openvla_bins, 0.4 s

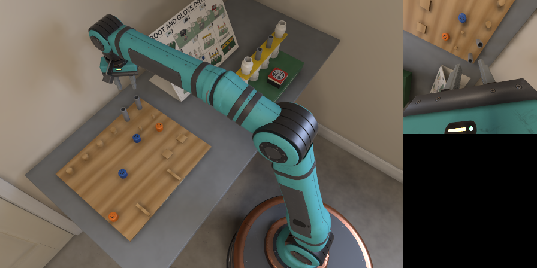R -259 -169 996, 0 49 87, -100 6 -3, 39. Base. Camera 989, 0 -50 -87

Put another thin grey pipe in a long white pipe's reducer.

109 158 165 129 132 134 91 128 128 128
